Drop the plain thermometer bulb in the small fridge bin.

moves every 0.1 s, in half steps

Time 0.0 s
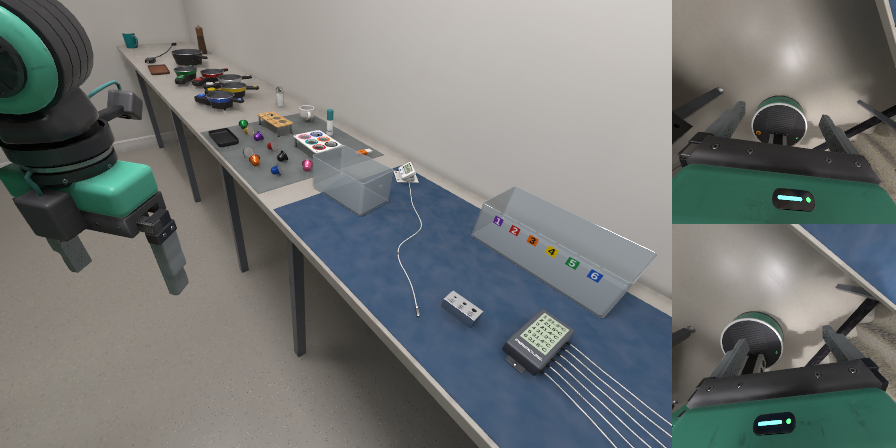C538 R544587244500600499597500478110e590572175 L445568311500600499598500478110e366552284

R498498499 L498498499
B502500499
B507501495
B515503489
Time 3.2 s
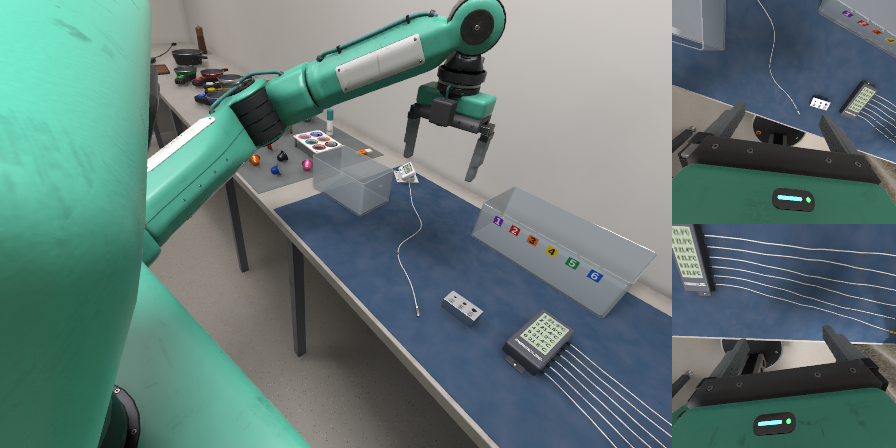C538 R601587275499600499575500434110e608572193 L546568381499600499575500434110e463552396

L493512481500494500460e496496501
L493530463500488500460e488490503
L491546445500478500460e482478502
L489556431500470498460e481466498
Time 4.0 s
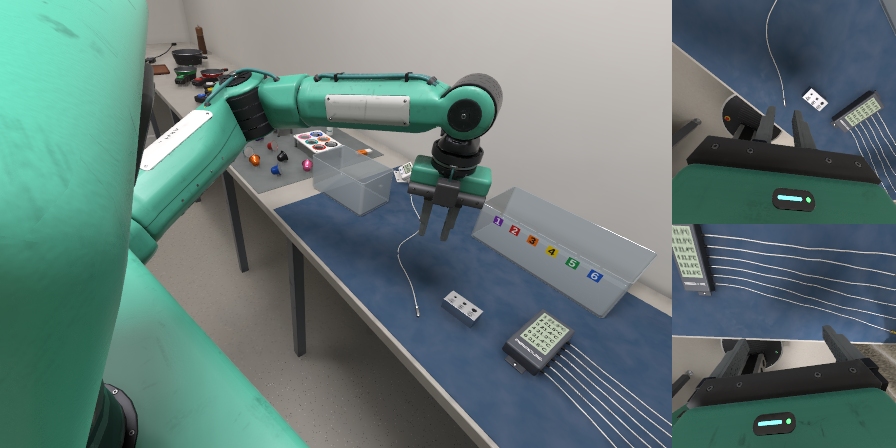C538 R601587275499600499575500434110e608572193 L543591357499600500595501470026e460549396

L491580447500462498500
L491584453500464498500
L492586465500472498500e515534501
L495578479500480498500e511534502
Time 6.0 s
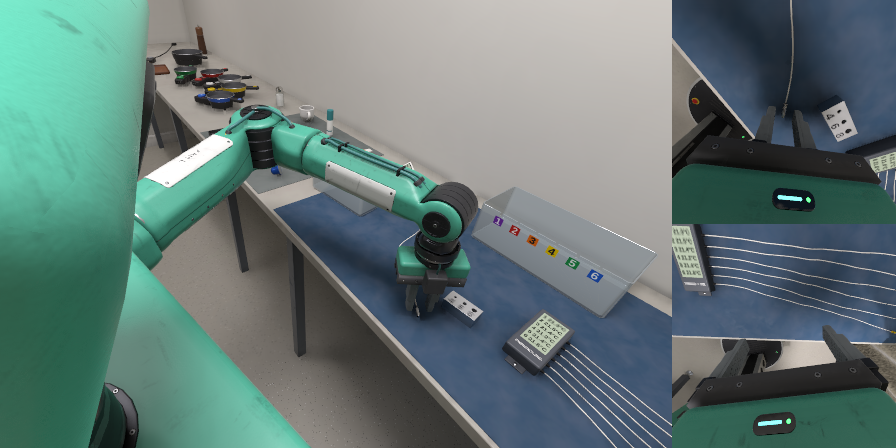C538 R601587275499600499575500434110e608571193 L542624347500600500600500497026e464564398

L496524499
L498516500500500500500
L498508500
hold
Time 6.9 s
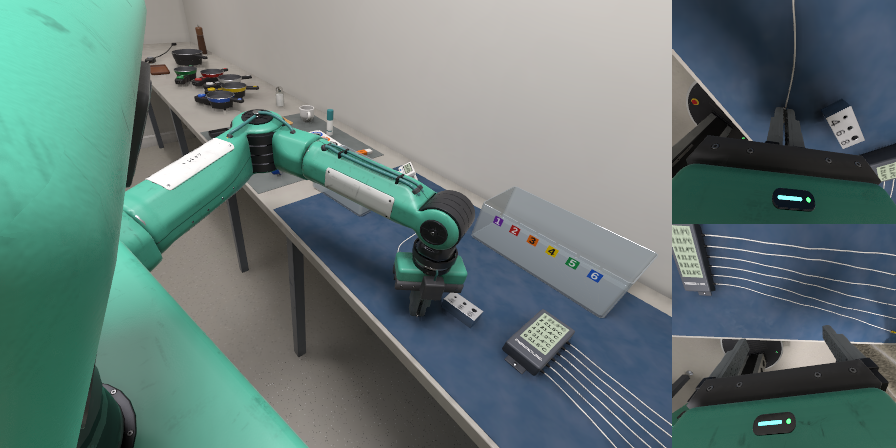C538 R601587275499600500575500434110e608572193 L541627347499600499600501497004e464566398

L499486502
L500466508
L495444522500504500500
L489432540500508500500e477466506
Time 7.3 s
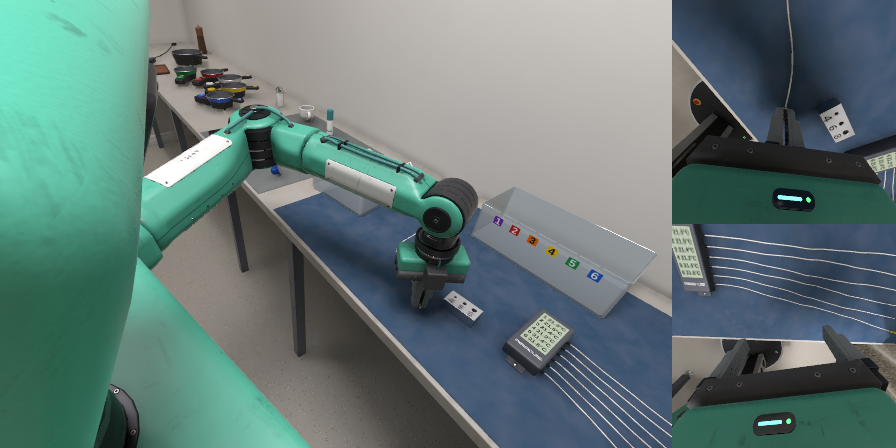C538 R601587275499600499575500434110e608572193 L542621350499600500600501496004e462563398

L483438566500510500500e458472514
L478450586500514500500e447484519
L475458592500516500500e450488516
L475458592502516500500
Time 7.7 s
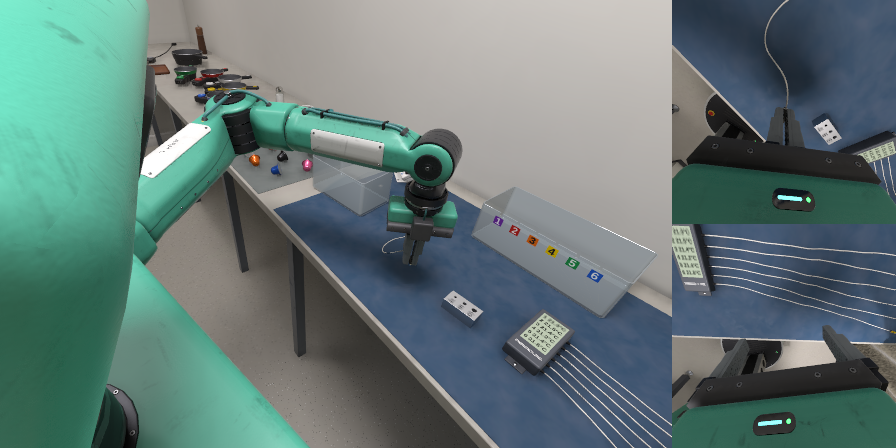C538 R601587275499600499575500434110e608572193 L538611364500600499599500487004e451558402

L475460592502518500500
L476460594500520500500
L475462592500520500500
L474464595500520500500
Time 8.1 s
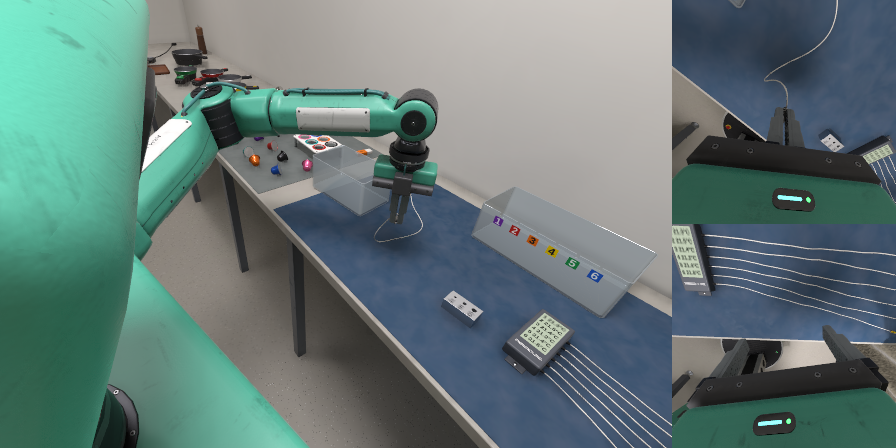C538 R601587275499600500575500434110e608572193 L533601387500600499596500471004e442557404

L471468593502518501500e470494505
L470470596502518501500e476492504
L470476596502520500500e478494503
L468482598500520500500e480498503
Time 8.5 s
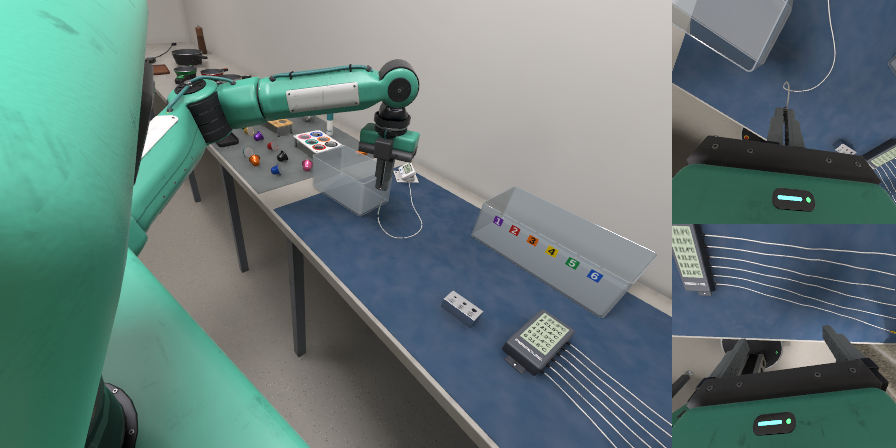C538 R601587275499600500575500434110e608572192 L526595409500600499591500458004e435556405

L466486599500518500500
L466488599502518500500
L466492597502516500500
L465496595502514500500
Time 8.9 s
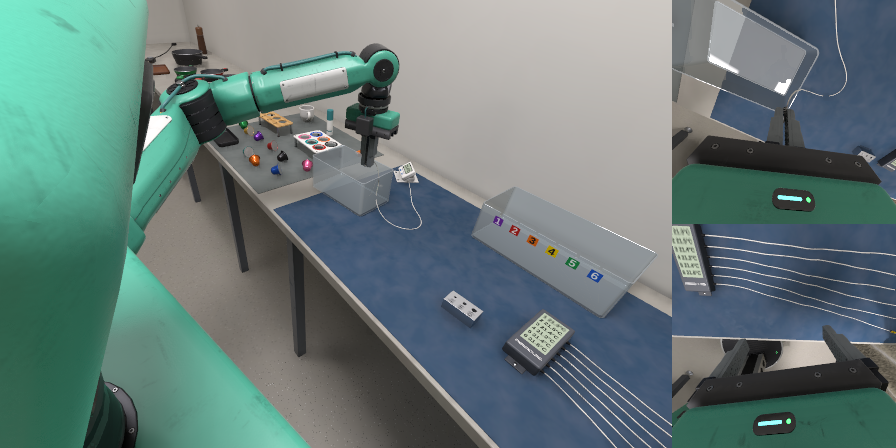C538 R601587275499600499575500434110e608572192 L520593428500600499585500447004e432556406

L467500586502512500500
L471502575502508500500e506498499
L477502559
L484500543
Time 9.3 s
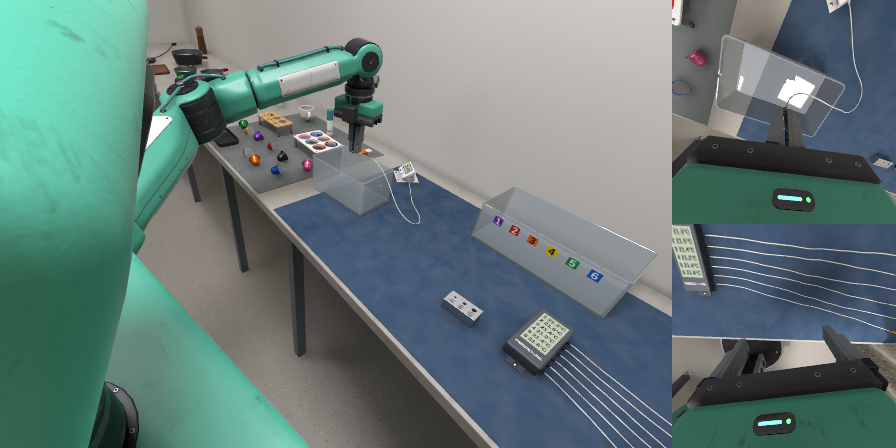C538 R601587275499600499575500434110e608572192 L513593447500600499580499441004e432557406

L491500521
L495500505
hold
hold
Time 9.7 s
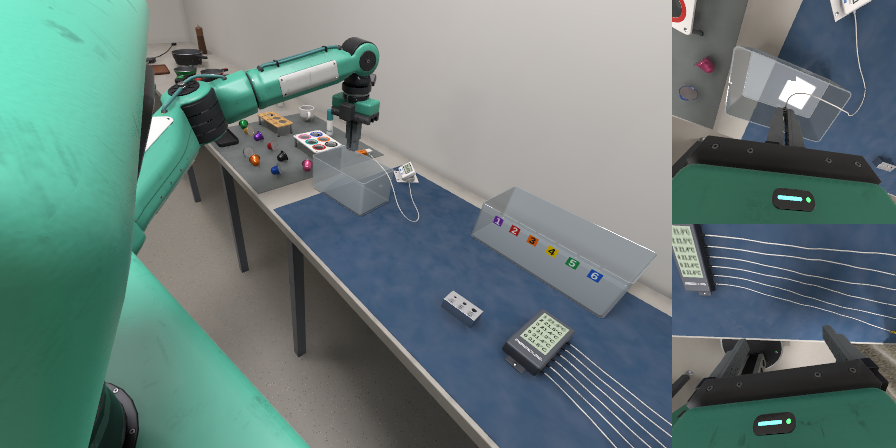C538 R601587275499600499575500434110e608572192 L512593450500600500580500441004e432557406

hold
hold
L500498498
L499498496
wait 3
L500522498
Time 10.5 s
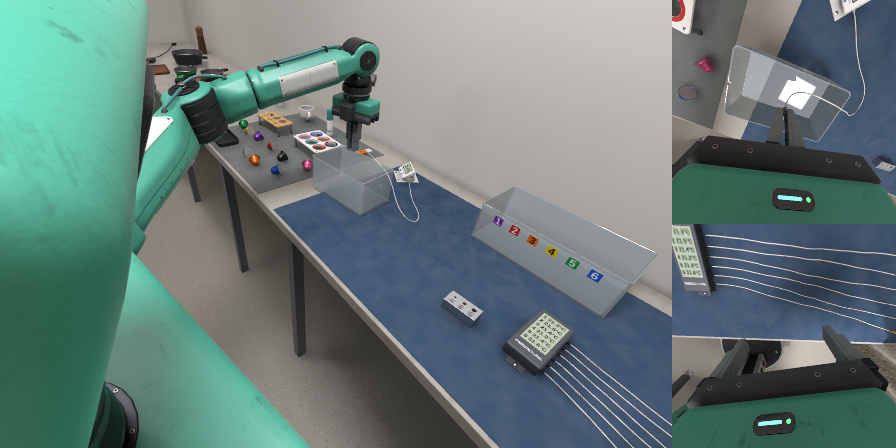C538 R601587275499600499575500434110e608572192 L512593450500600500580500441004e432557406

L500548498
L498574500
L496586501e496536507
L498586499
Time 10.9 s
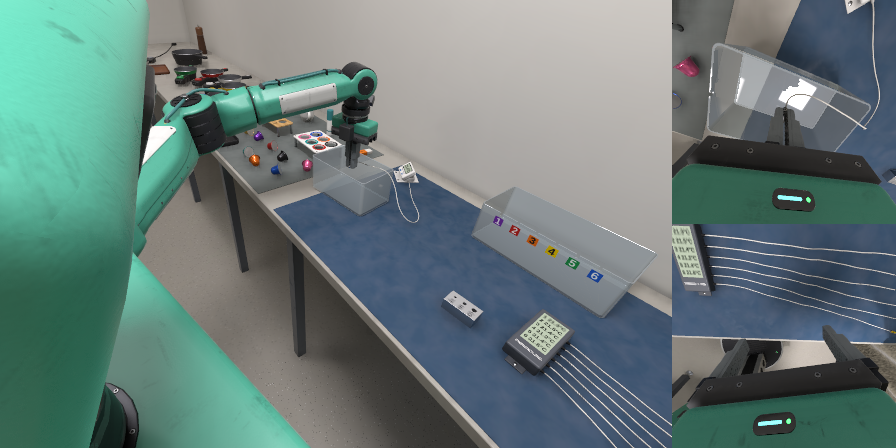C538 R601587275499600499575500434110e608572192 L512606450500600500581500441004e430564407

L500574498
L500558498
L498538500500500500522
L498518499
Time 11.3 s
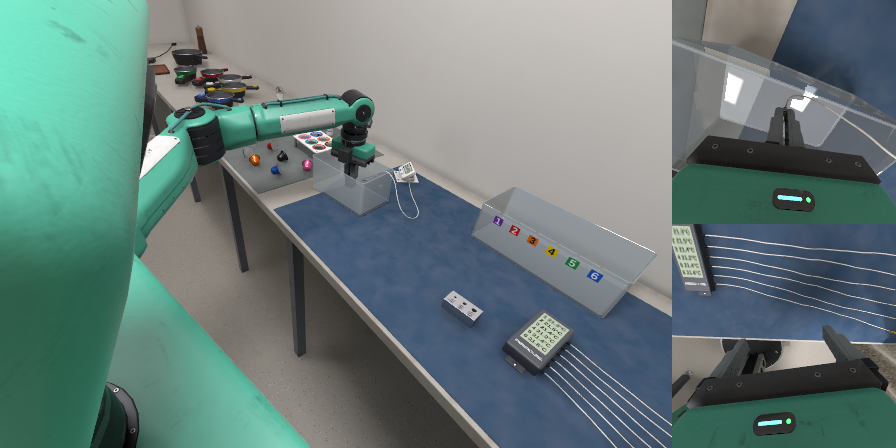C538 R601587276499600499575500434110e608572192 L512622450500600500580500441006e429570408

L498504499
hold
L498494499
L498480499
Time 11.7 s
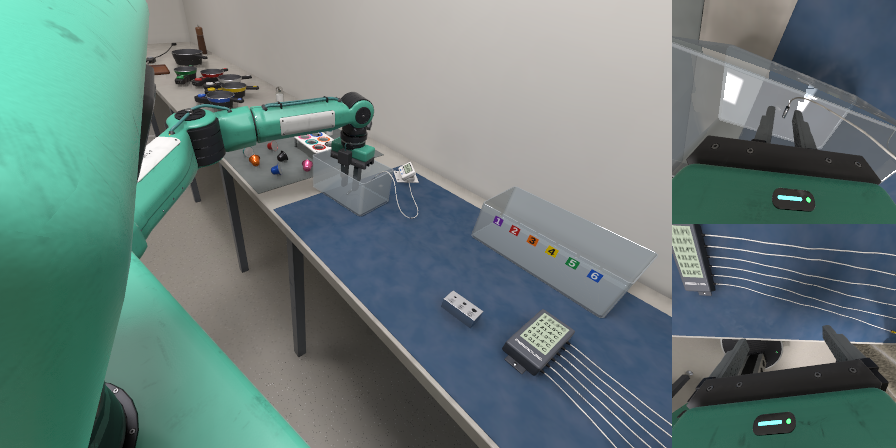C538 R601587275499600499575500434110e608572192 L512622450500600500580500441026e429570408

L498460499
L498440499e512468497
L500424498
L498410499
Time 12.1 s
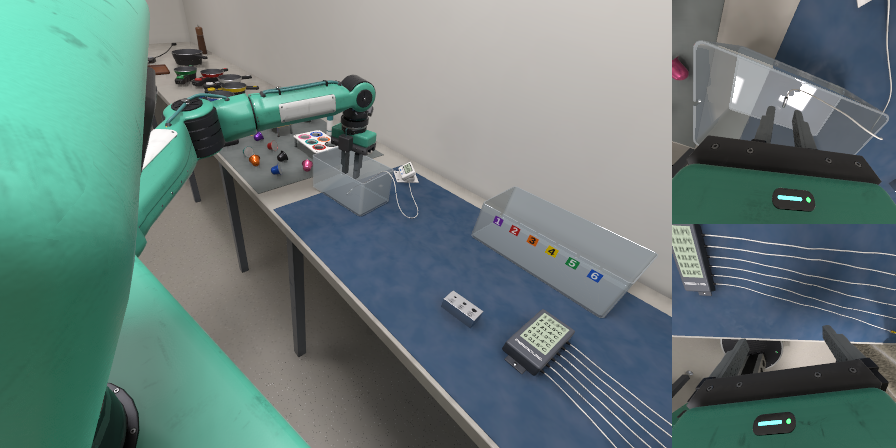C538 R601587276499600499575500434110e608572193 L512613450500600500581500441026e430564407

L497408495
L495408487
L492414477
L491424471e501464494
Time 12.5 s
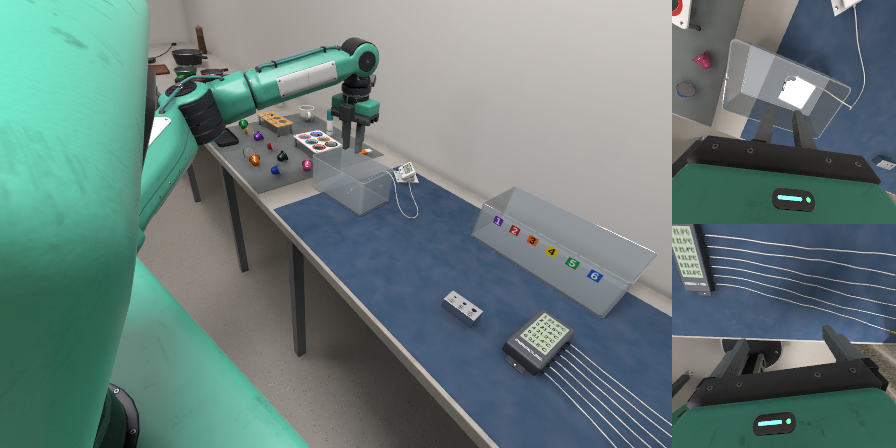C538 R601587275499600499575500434110e608572193 L512591447500600500580500441026e431556406

L488440468e495470495
L488456468e491478496
L490468474e493488498
L494484483
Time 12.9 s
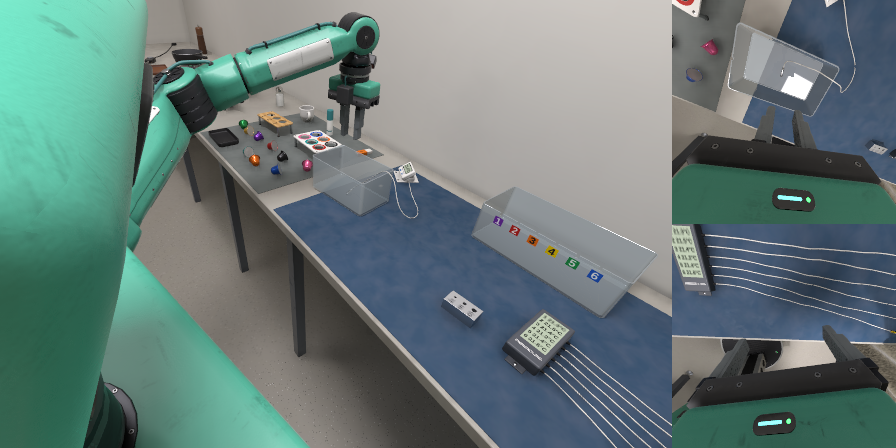C538 R601587275499600499575500434110e608572192 L510581442500600500580500441026e428551405

hold
hold
hold
hold
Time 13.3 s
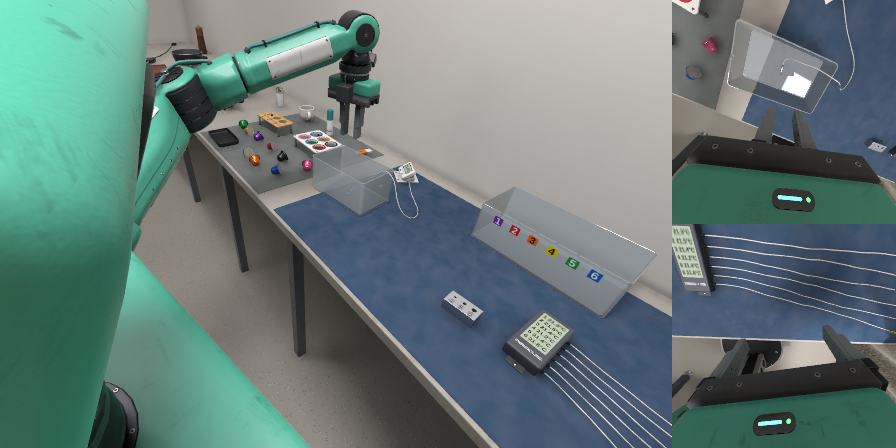C538 R601587276499600499575500434110e608572192 L510580440500600500580500441026e428551405

hold
hold
hold
hold
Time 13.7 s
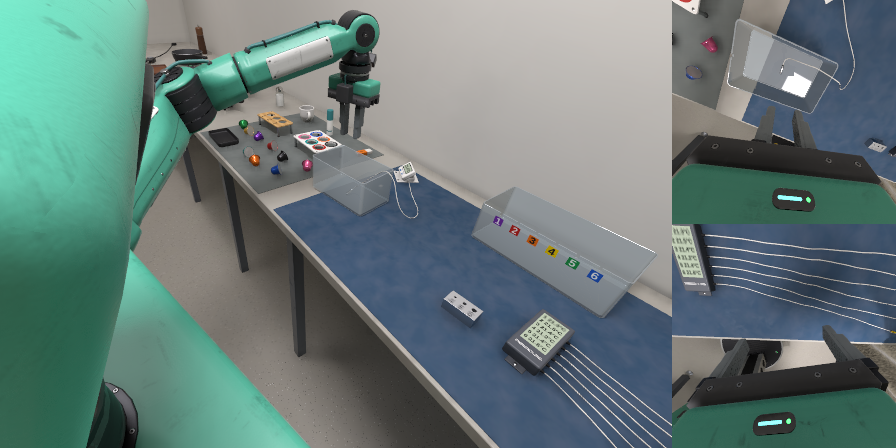C538 R601587275499600499575500434110e608572192 L510580440500600500580500441026e428551405

hold
hold
hold
hold
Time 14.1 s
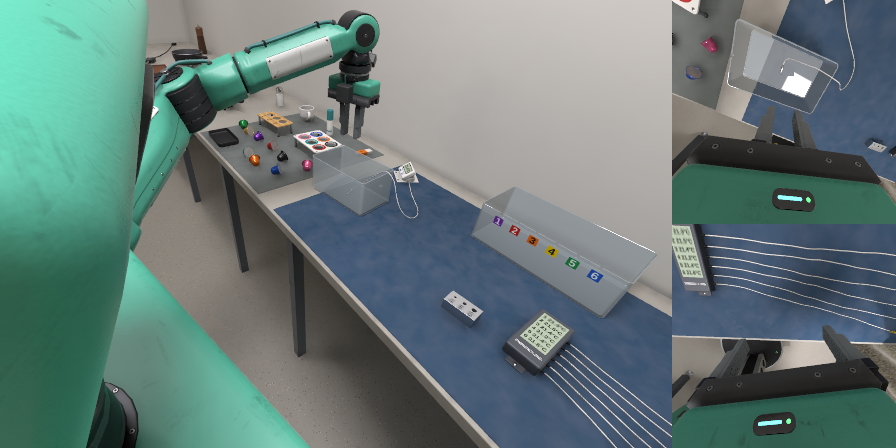C538 R601587275499600499575500434110e608572192 L510580440500600500580500441026e428551405

hold
hold
hold
hold
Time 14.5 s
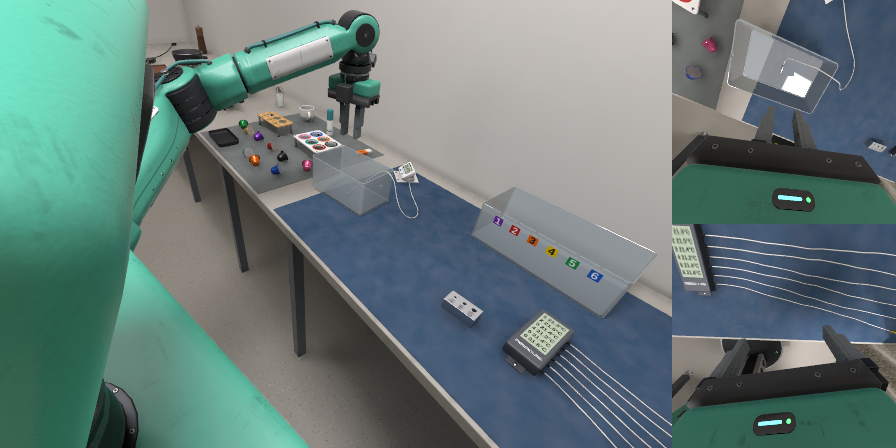C538 R601587275499600499575500434110e608572192 L510580440500600500580500441026e428551405

hold
hold
hold
hold
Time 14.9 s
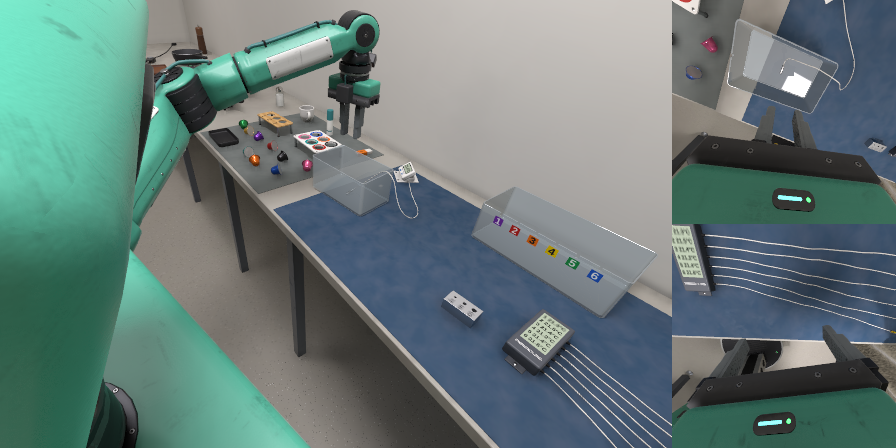C538 R601587275499600499575500434110e608572192 L510580440500600500580500441026e428551405

hold
hold
hold
hold
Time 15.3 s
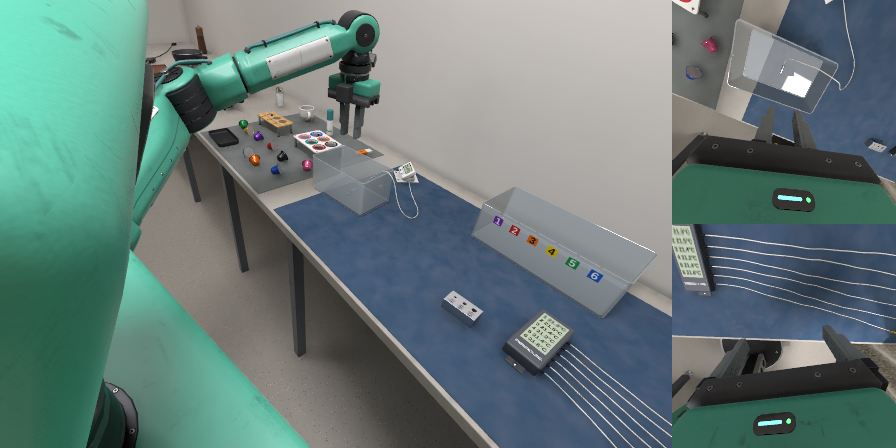C538 R601587275499600499575500434110e608572192 L510580440500600500580500441026e428551405

hold
hold
hold
hold
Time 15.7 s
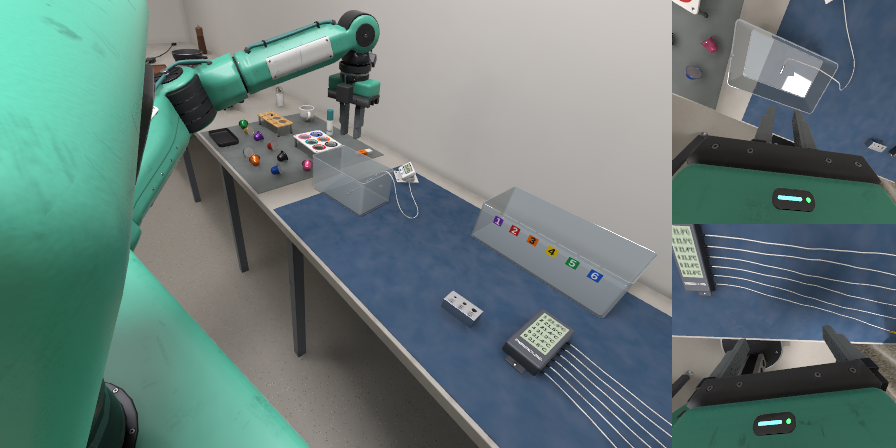C538 R601587275499600499575500434110e608572192 L510580440500600500580500441026e428551405

hold
hold
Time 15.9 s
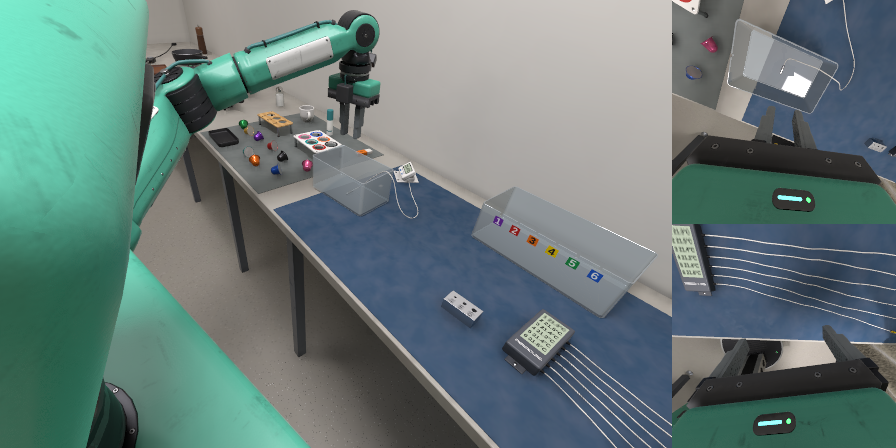C538 R601587275499600499575500434110e608572192 L510580440500600500580500441026e428551405

hold
hold
hold
hold
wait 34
done
